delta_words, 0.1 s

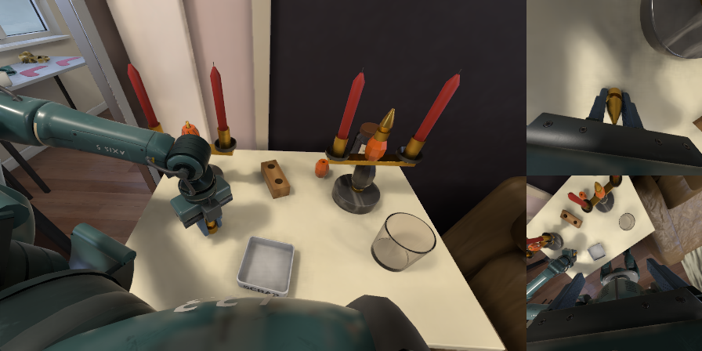R 170 -35 193, 0 100 0, 90 0 -43, 110. L -122 441 278, 0 100 0, 76 0 65, 25. Base. Head 26 45. Camera 457, 0 70 71, 100 0 0

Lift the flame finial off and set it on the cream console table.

R away 1 L right 0 tipaway 0 open 17 B500500500
